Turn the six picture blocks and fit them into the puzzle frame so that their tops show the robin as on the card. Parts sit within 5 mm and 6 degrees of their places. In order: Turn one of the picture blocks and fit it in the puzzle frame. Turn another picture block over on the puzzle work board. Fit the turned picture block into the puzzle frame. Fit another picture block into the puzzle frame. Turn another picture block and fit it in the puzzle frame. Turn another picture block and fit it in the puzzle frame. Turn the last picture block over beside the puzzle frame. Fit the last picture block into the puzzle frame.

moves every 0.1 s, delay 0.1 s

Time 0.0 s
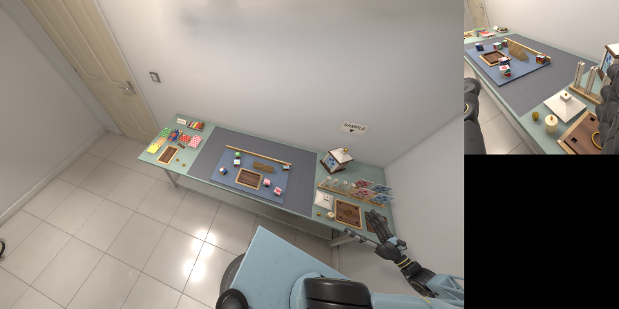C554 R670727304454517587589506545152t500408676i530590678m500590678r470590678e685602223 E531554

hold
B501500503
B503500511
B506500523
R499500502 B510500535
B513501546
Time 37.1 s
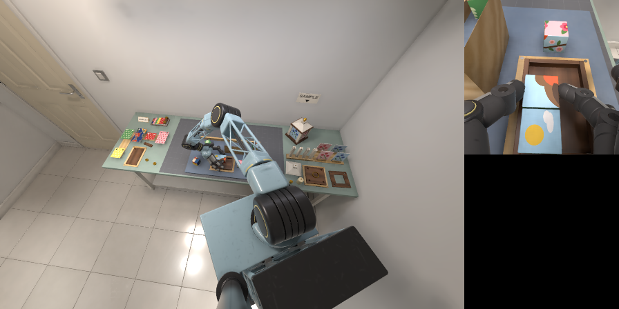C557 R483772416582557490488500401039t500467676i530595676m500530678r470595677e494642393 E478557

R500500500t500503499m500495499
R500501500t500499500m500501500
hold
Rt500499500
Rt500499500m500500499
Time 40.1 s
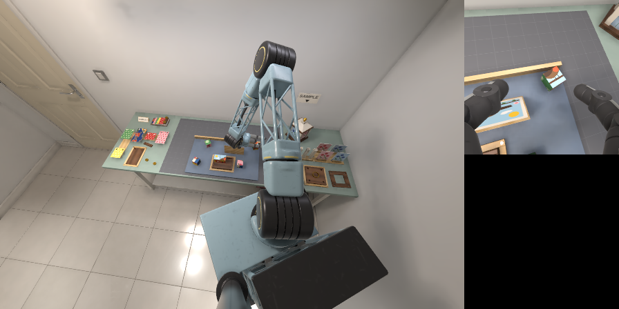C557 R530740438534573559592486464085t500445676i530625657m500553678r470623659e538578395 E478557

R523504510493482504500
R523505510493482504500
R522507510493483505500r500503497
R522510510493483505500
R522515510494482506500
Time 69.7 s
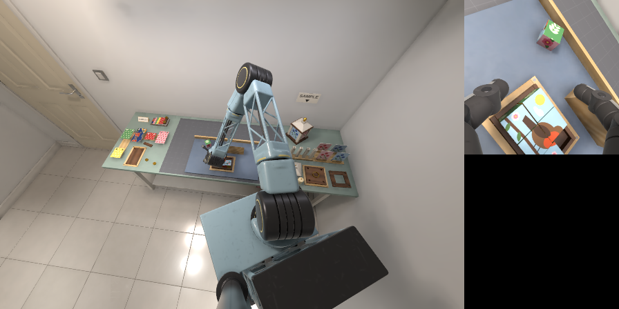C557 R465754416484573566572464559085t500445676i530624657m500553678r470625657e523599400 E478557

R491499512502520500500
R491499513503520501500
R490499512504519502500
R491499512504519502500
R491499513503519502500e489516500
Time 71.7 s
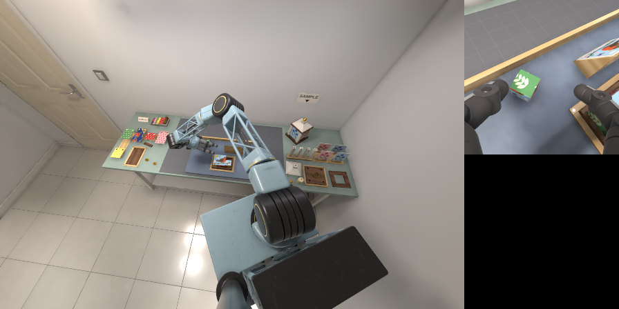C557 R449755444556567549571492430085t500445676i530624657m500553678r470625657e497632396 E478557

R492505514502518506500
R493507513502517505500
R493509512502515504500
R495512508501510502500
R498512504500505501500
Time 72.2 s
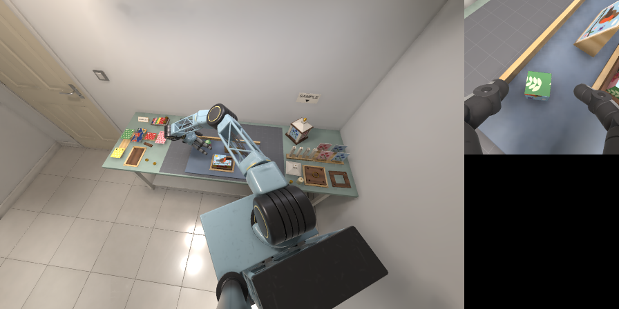C557 R445759450563570532545500411085t500445676i530624657m500553678r470625657e490644391 E478557

R500508501
hold
hold
hold
R501506502t500504500m500496500
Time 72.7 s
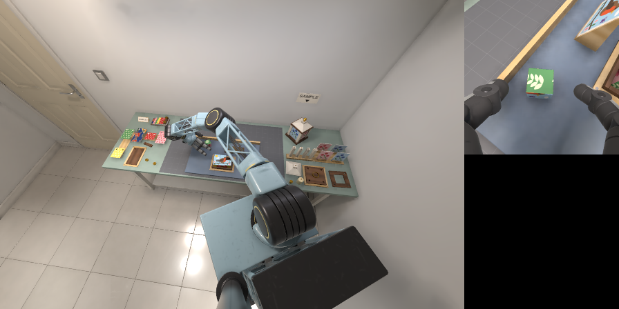C557 R445762450564571530543500410085t500445676i530624657m500553678r470625657e487648390 E478557

R503513503500501501500t500507500m500493500
R503519502500502501500t500510500m500490500
R503521503t500512500m500488500
R503521502t500512500m500488500
R501517501501500500500t500512500m500488500
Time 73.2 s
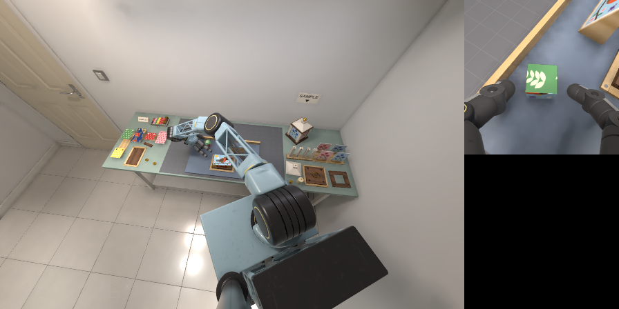C557 R446771452564571529541500409064t500455676i530624657m500542678r470625657e486654387 E478557

R500511500t500512500m500489500
R500506500500500500500t500502500m500497500
Rt500506498i500496504m500491498r500498502
Rt500509497i500493506m500486496r500494505
Rt500513497i500493506m500482495r500492507
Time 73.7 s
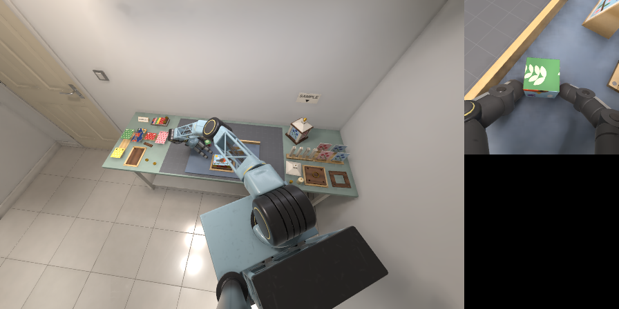C557 R446775452564571529541500409042t500465675i530623658m500531677r470624658e484659385 E478557

Ri500492506r500492507
R500499500i500492506r500492506
R501493500i500492506r500492506
R501485499499499500500i500492505r500493505
R501477497495495498500i500492505r500493505
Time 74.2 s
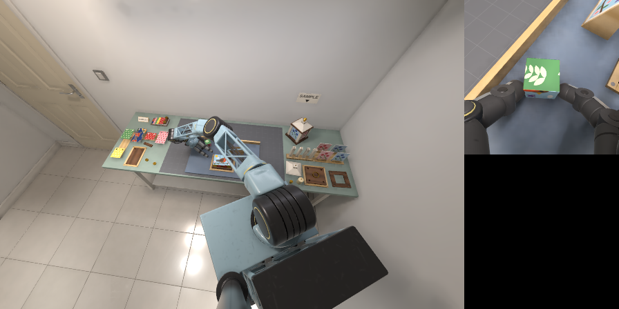C557 R447773452564571529541500409039t500467675i530611668m500530677r470612668e484658385 E478557

R500474495491491496500i500492505r500496503
R499479493489488495500i500492505r500498501
R499486493488487494500
R499492492488487494500
R499494492487487494500
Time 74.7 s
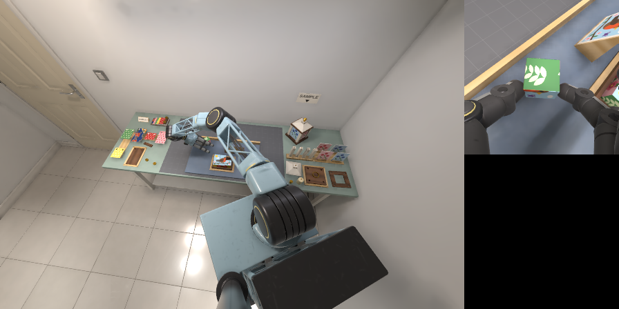C557 R446763449564571529557481420039t500467675i530600674m500530677r470603673e488647390 E478557

R500495492487487494500
R500496493488487495500
R499497493488487495500
R499497493488487494500
R500497492488487494500
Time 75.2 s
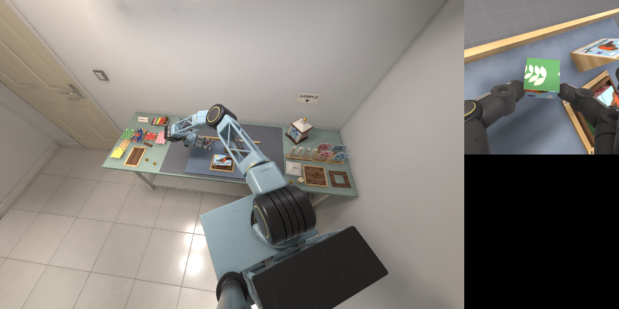C557 R446761445564571529571458444039t500467675i530600675m500530677r470602674e489644391 E478557

R500498492487487494500
R500498492487487495500
R499498493488487495500e502498501
R499498493488487495500e502499501
R500499492488487494500
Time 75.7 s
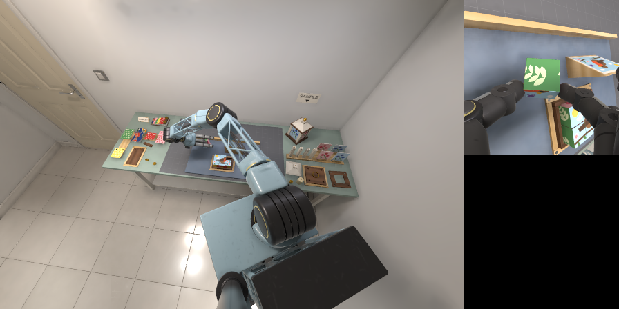C557 R445760441564571529577441474039t500467675i530600675m500530677r470602674e489642392 E478557

R500499493488487494500
R500499493488487495500
R500499492487487495500
R500499492487487494500
R499499493488487494500
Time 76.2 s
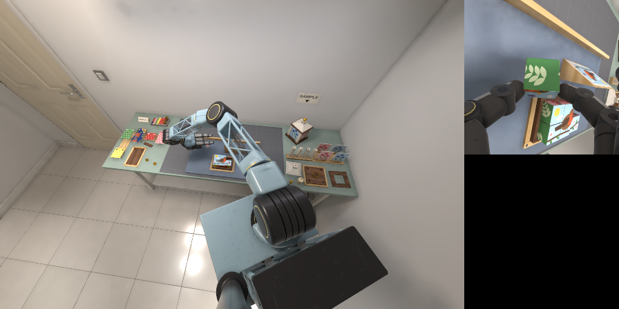C557 R445760437564571528572431508039t500467675i530600675m500530677r470602674e489641392 E478557

R499500493488487495500
R499500492488487495500
R500500492488487495500
R499500492487487495500
R499500492487487494500
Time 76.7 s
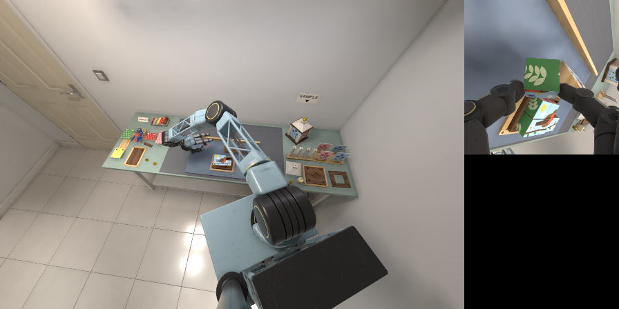C557 R445760433564571528559430541039t500467675i530600675m500530677r470602674e489639392 E478557

R499500493488487494500
R499500493488487495500
R499500493488487495500
R500501493488487495500
R500501492487487495500
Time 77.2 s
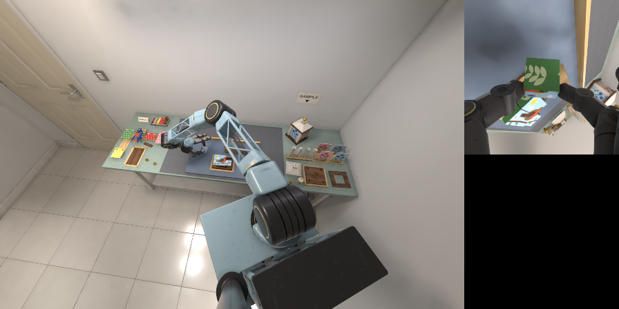C557 R444760429565571528539438568039t500467675i530600675m500530677r470602674e488638391 E478557

R500501492487487494500
R499501492488487494500
R499502492488487495500
R499502493488487495500e501502500
R500502493487487495500
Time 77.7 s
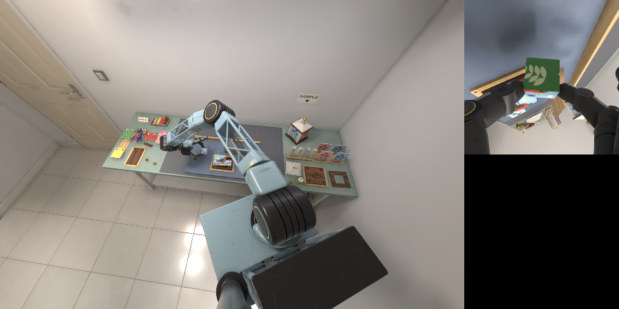C557 R444761425565571528513454588039t500467675i530600675m500530677r470602674e487638391 E478557

R500502492487487495500
R500502493488487495500
R499503493488487495500
R499504493488487495500
R500505492487486494500
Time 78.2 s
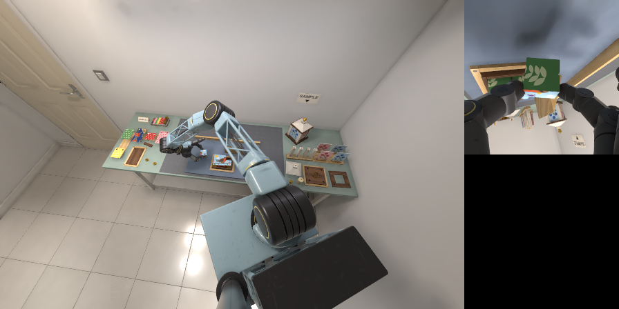C557 R444762421565571527487476596039t500467675i530600675m500530677r470602674e486638391 E478557

R500506492487487494500
R499507493489488495500
R499509494490489496500
R500511495493492497500
R500512497496496499500
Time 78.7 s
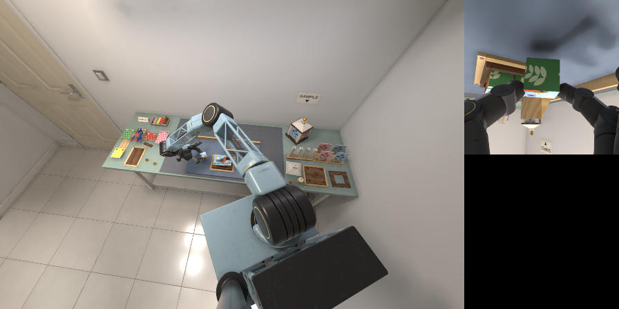C557 R443767417565571527464498593039t500467675i530600675m500530677r470602674e485640390 E478557

hold
R500502501
hold
hold
R501502500
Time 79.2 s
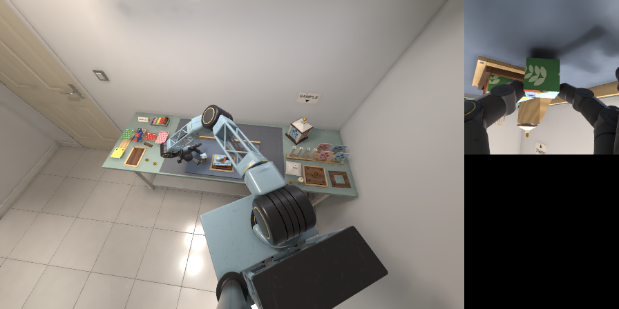C557 R443769417565571527462500592039t500467675i530600675m500530677r470602674e484643389 E478557

R501504500499500500500
R501506499
R500507499499500499500
R500507500
R500505500500500500500
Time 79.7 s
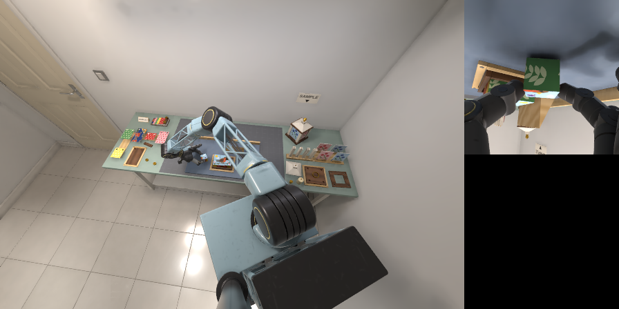C557 R444772417566571526462502592039t500467675i530600675m500530677r470602674e483645388 E478557

R501503500
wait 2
R500500500
hold
R500500500
Rt500508498m500487497r500505497
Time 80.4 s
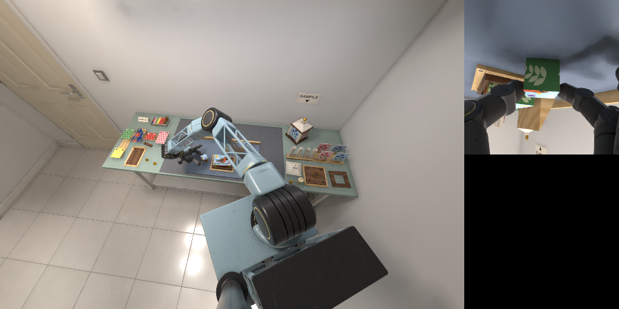C557 R444773417566571526462502592039t500467675i530600675m500530677r470602674e483646388 E478557

R500501500t500503499m500496499r500502499
Rt500499500m500501500r500500501
hold
Rt500499500
Rt500499500m500501500
R500499500t500496500i500505497m500503500r500505497
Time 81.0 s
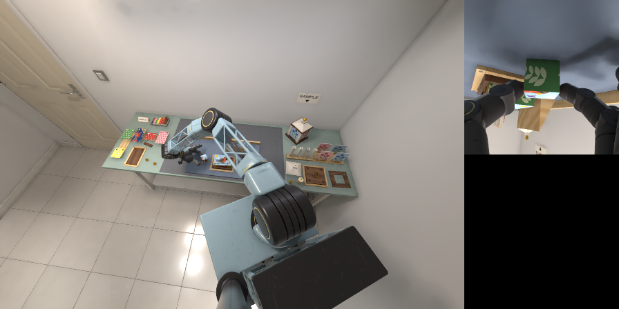C557 R444774417566571526462502592043t500465675i530600675m500532677r470602674e483646388 E478557

R500492500t500492500i500511493m500508500r500511493
R501484500500499500500t500489500i500515491m500511500
R502474499500494501500t500488500i500515490m500512500r500513490
R503469498499488502500t500488500i500513490m500512500r500508494e515466512
R503472499499484502500t500488500i500506495m500511500e516467511
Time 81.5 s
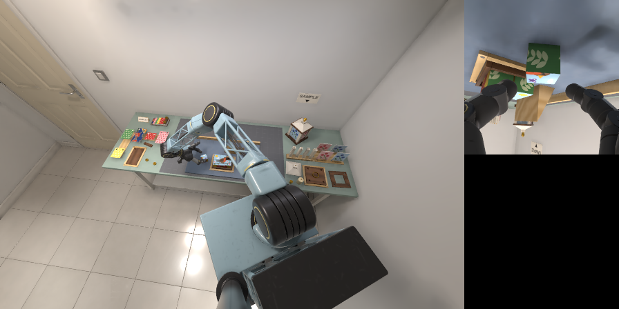C557 R444766416563572530456501590066t500454675i530616664m500544678r470613667e485640390 E478557

R504481499499482501500i500508493r500505496e514473508
R503489498498481501500i500508493r500505496
R503491499498481501500i500505496r500505496
R503493498498481501500i500504496r500505496
R503493499498481500500i500501498r500505495
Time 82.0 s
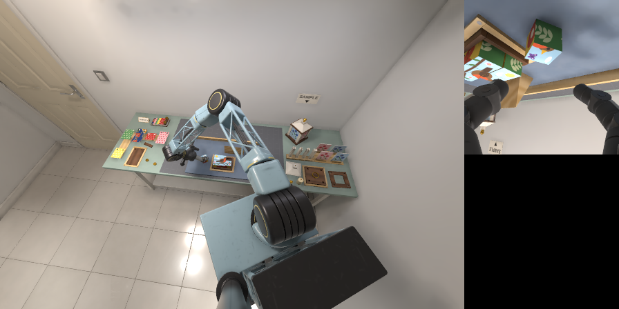C557 R445758416547574548428502569084t500445675i530623658m500553678r470619662e493626394 E478557

R504495499498481500500r500505496
R504496499498481500500i500501499e514483504
R504497499499481500500e515484504
R504497499498481500500r500504496e513485503
R503497500498481500500e514483503
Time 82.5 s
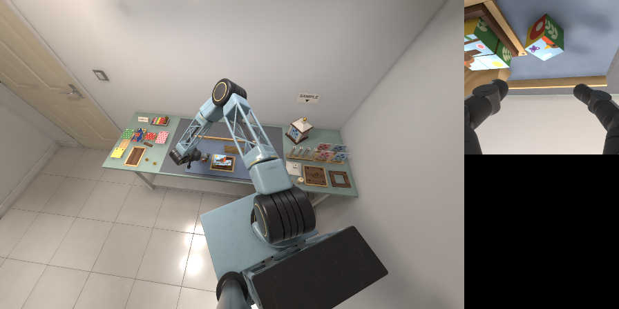C557 R446755416528576559408503539085t500444675i530625656m500553678r470622659e499615396 E478557

R504499499498481500500
R504499500499481500500r500504496
R504499500498481500500e517486503
R503500499498480501500e518489503
R504501500498480501500
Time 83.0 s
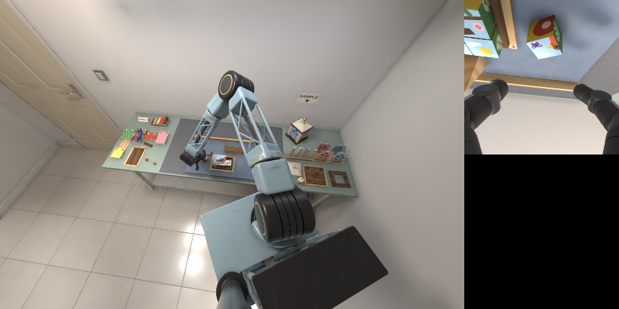C557 R447754416506578563400504504085t500444675i530625657m500553678r470621660e506607398 E478557

R504503500499481501500e521493504
R504505501499481502500
R504508500499482502500
R503510501499484502500
R502513500499489502500e517510504
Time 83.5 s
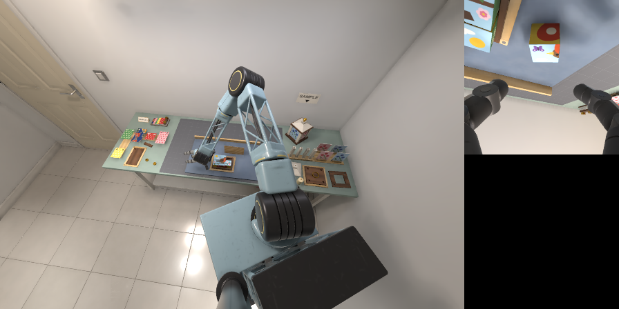C557 R448757416482579559405502469085t500444675i530625657m500553678r470621660e515604399 E478557

R501514500500495501500
R501509500500498501500
hold
hold
hold
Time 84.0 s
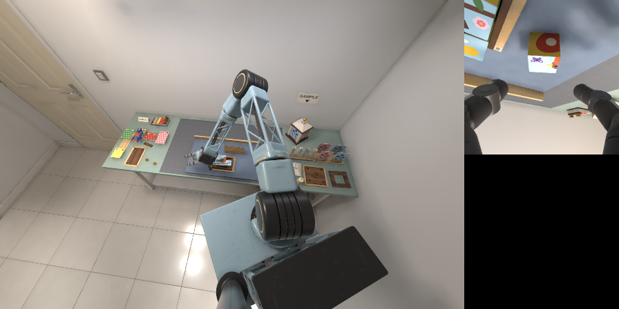C557 R449761416476579557408500462085t500444675i530625657m500553678r470621660e520607401 E478557

R499506502500501500500t500502501m500498501r500503497
R498512503t500506501m500494501
R498517503500501500500t500509500m500491500e496518501
R498519503t500511500m500489500e499518502
R499519502t500512500m500489500e497518501
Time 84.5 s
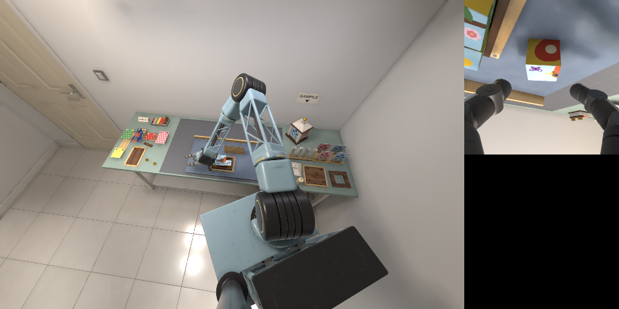C557 R448767417477579557407500463073t500450676i530625657m500546678r470620661e519611401 E478557

R499515501t500512500m500488500e497515500
R499511500t500512500m500488500e499512500
R500505500t500508500m500499500e501506501
Rt500504499i500498502m500494499r500504497
Rt500501500i500500501m500498500r500504496
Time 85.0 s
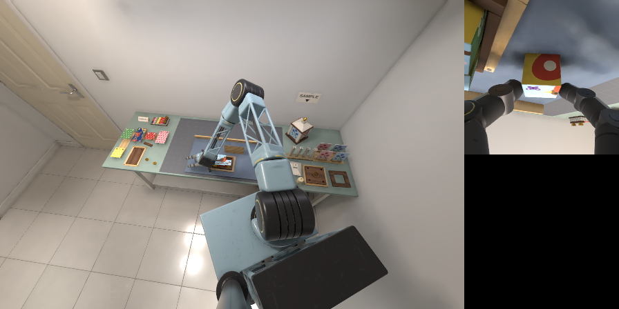C557 R448774417477579557407500463045t500465676i530625657m500534678r470620661e518619401 E478557

Rt500504500m500495500r500504496
Rt500503499m500497499r500502498
Rt500508498i500496503m500490497r500496504
Rt500511497i500493506m500484495r500493506
R500496500500501500500t500511497i500491507m500483495
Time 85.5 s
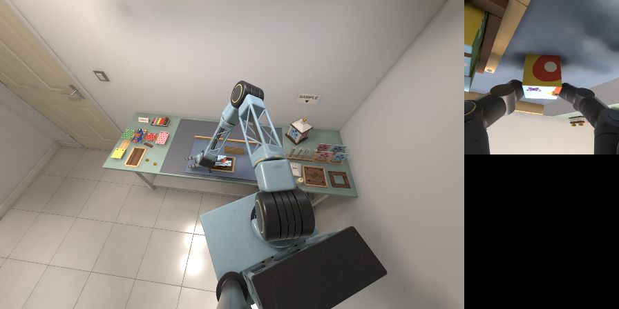C557 R448774417477579557407500463041t500467675i530621661m500531678r470623659e518620401 E478557

R500488500t500512497i500493506m500483495r500490508
R506477500499502499500i500494504m500483495r500493505
R516467499498506497500i500497502e505464498
R528467498498511496500i500497502r500497502e510464498
R540475497498514497500i500495503r500497502e514473498
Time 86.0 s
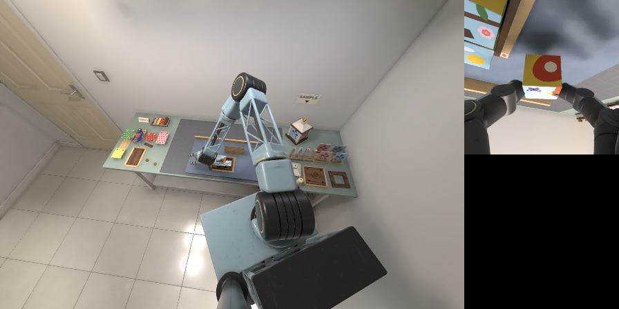C557 R452764417483580557405502469039t500467675i530610669m500530678r470609669e519611401 E478557

R548485497498516499500r500496502e524485500
R552492497499517502500e534494502
R553496496501516506500i500497502r500497501e546503503
R552500496502514510500i500497502r500495503e557512502
R549503497503511513500r500494503e559512500
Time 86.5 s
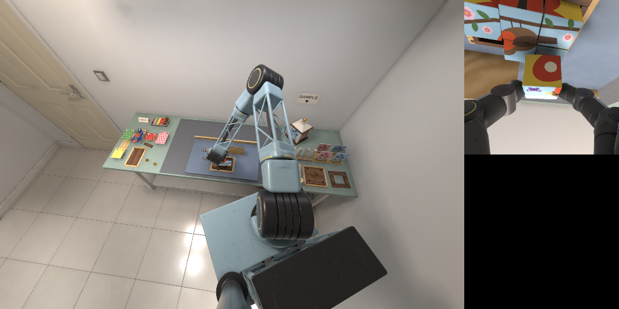C557 R478757415495581559400496497039t500468675i530604672m500530678r470604672e535603401 E478557

R546505498503509516500i500499500r500494503e549507497
R540509498503507517500e539507496
R534513497503505516500r500497501e543517495
R526516497502504512500i500497501r500497501e542526494
R515516498501502507500
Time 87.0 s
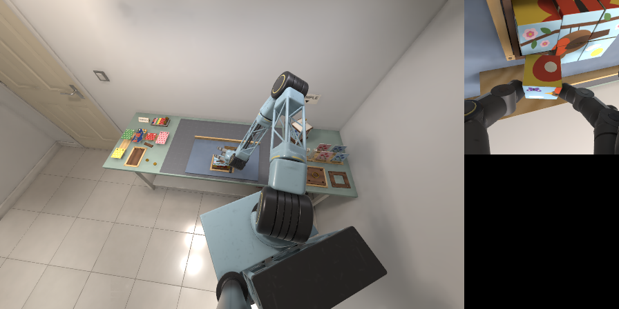C557 R500762414482575564406469511039t500468675i530602673m500530678r470597675e562609400 E478557

R505513500i500496502r500498501
Ri500496502
R500501500500500500500
hold
R500500499
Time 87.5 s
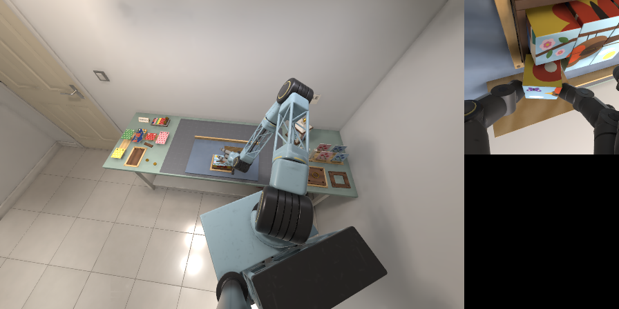C557 R502766414480573565407464511039t500468675i530596676m500530678r470595676e568616399 E478557

hold
hold
hold
R499500500
hold
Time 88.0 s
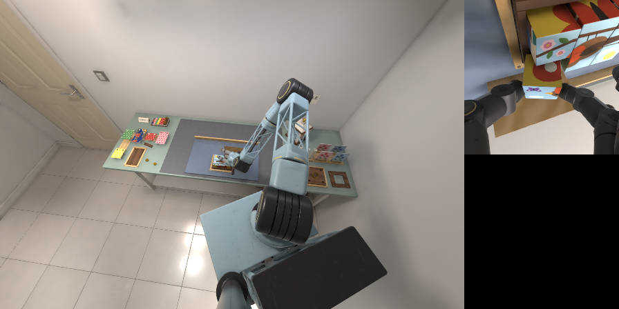C557 R502766414480573565407464511039t500468675i530596676m500530678r470594677e568616399 E478557

hold
hold
R498500499497500501500
R495500498494500501500
R494500497494500501500
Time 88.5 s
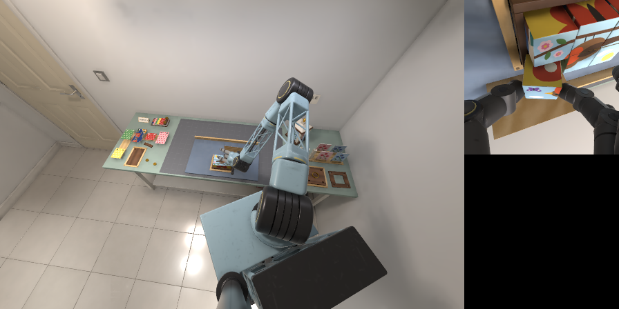C557 R501766414479575563408464512039t500468675i530596676m500530678r470594677e568615399 E478557

R494500497495500501500
R497504499
R499508500e502508500
R500509500502500500500
R500506500504500499500
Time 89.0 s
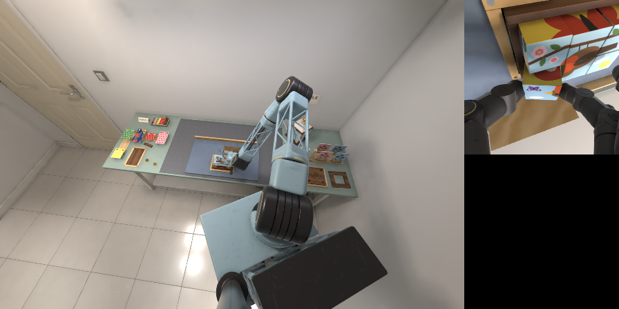C557 R499768413479578559408464514039t500468675i530596676m500530678r470594677e567614399 E478557

R500504499504500499500
hold
R500501500501500500500
hold
hold
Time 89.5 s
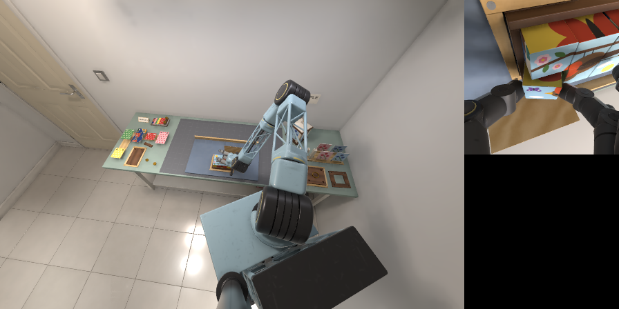C557 R499770413479575562407464513039t500468675i530596676m500530678r470594677e567618400 E478557

R500500500
hold
hold
hold
R501499500
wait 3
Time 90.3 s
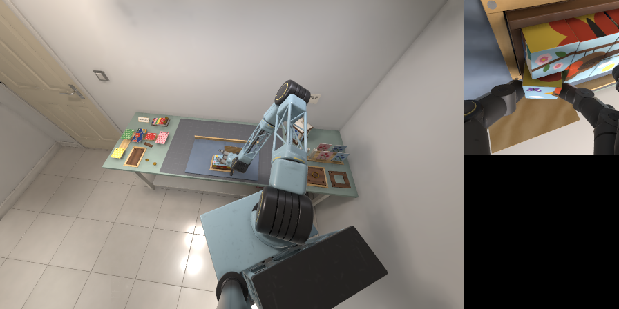C557 R499770413479575562407464513039t500468675i530596676m500530677r470594677e567618400 E478557

R500501500t500506499i500499500m500491498
Rt500501500i500501500m500499500
Rt500499500i500501500m500501500
hold
Rt500499500i500499500m500500499
R500499500t500499500m500501500
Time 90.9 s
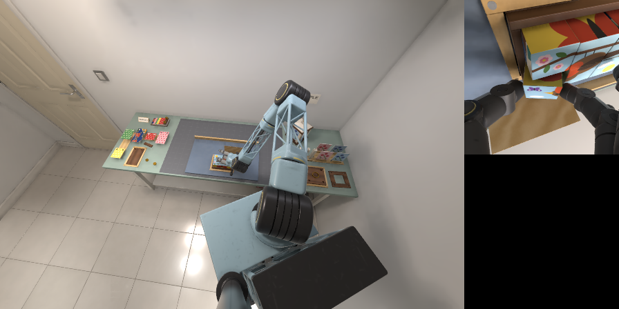C557 R499770413479575562407464513043t500466676i530597676m500533678r470594677e567619400 E478557

R500493500t500495500i500501499m500504500r500502499
R501484499t500490500i500515491m500509500r500516492e502484499
R503469497499501499500t500488500i500517490m500511500r500520489e503469497
R505458493498501498500t500487500i500516490m500512500r500518489e502454495
R509454487496500496500t500488500i500514490m500512500r500512491e499443492
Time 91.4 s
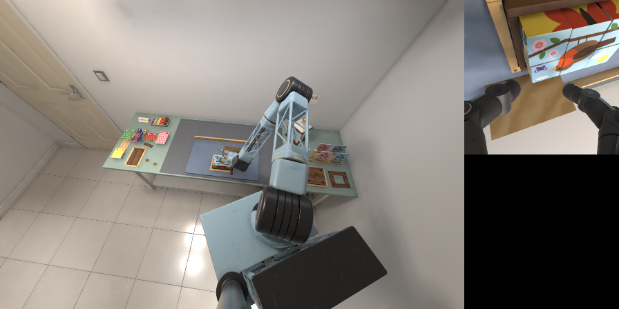C557 R500764412480576562407465513058t500459676i530606670m500540678r470607671e568612399 E478557

R514456481493500495500t500488500i500511492m500512500r500510492
R518459477492500494500t500487500i500509493m500512500r500509493
R520462474491500493500t500489500i500506495m500510500e495440482
R521471472490500492500r500503497e497449483
R521481472489500492500e491459485
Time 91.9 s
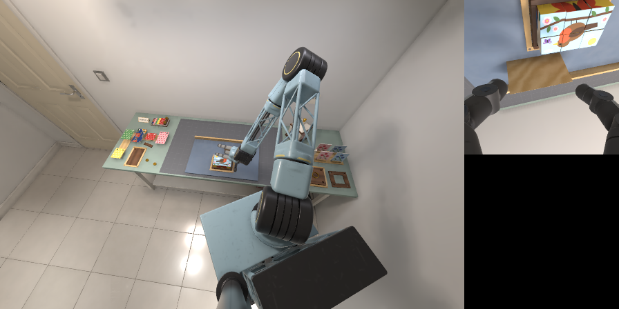C557 R508741402487584553405475516092t500442676i530622659m500557678r470624658e566581393 E478557

R515496480492500494500r500502498e490479493
R506508491496501497500r500505496e494500502
R501510498
Rr500503497
hold
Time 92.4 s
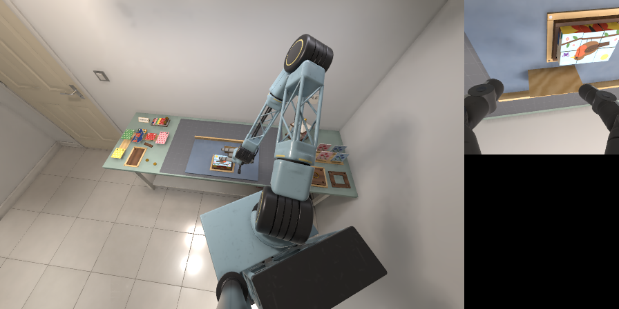C557 R514739394494590544403485519098t500438676i530624657m500560678r470624657e564573390 E478557

hold
R501500500
hold
hold
hold
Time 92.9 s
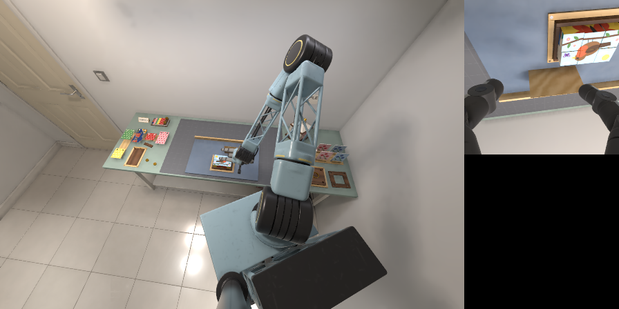C557 R515739394495590544403485519098t500438676i530624657m500560678r470625657e564573390 E478557

hold
hold
hold
hold
hold
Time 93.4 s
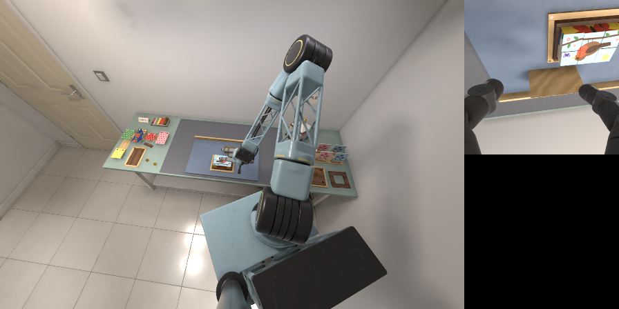C557 R515739394495590544403485519098t500438676i530624657m500560678r470625657e564573390 E478557

hold
hold
hold
hold
hold
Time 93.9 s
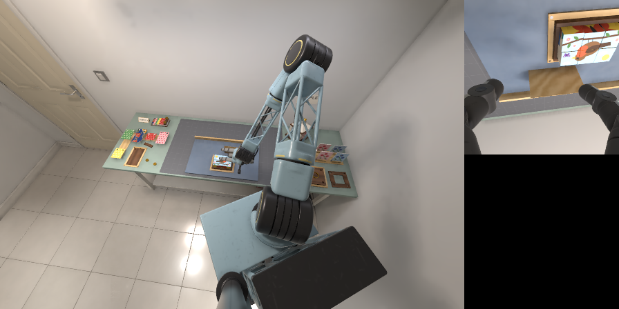C557 R515739394495590544403485519098t500438676i530624657m500560678r470625657e564573390 E478557

done
